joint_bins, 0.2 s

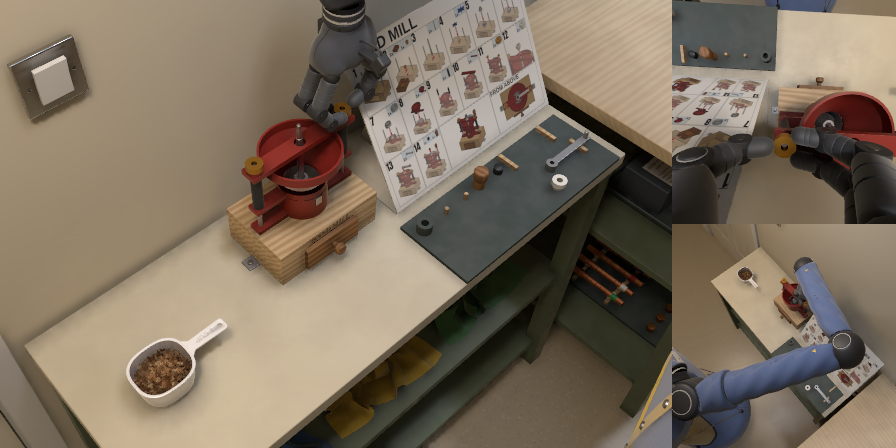R joints 115 42 -124 108 -69 12 78, 745 -280 215, 0 0 -100, 26 97 0, 18, tips 0 -23 158, 15 17 160, -15 18 160. Torso joints 708. Base. Camera 243 515 1095, 34 -53 -78, -84 -55 0

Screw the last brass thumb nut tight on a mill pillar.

124 130 134 128 123 126 198 4 128 129 128 128 127 128 128 127 128 129 128 128 128
